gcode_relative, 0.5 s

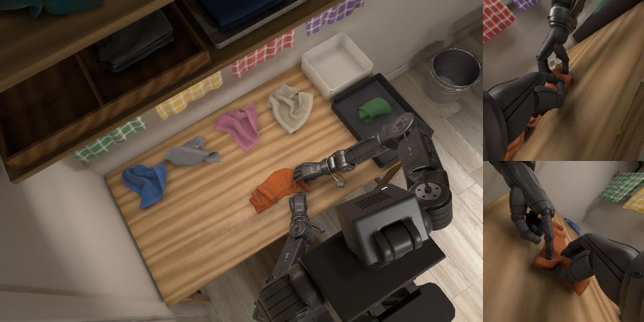R 422 -105 819, 17 36 -92, 38 84 39, 13, tips 13 30 102, 18 54 104, 3 57 105, -11 55 102, -24 57 92. L 358 -59 800, 32 -19 -93, -80 47 -37, 0, tips 28 -65 79, 24 -93 102, 5 -34 54, -8 -32 49, -19 -32 46. Base. Camera 57 228 2288, 36 -11 -93, -51 -85 -10

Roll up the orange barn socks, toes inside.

T1 G91 G1 X2.4 Y4.4 Z0.2 A7.7 B-3.2 C-0.3 S0.0
T1 M100 (thumb) -0.2 3.1 -1.0
T1 M100 (index) 0.1 -3.1 -1.0
T1 M100 (middle) 0.0 -2.5 -0.7
T1 M100 (ring) -0.1 -3.0 0.2
T1 M100 (little) 0.6 -3.4 0.0
T2 G91 G1 X-0.1 Y0.0 Z4.6
T2 M100 (index) -0.2 0.0 -1.0
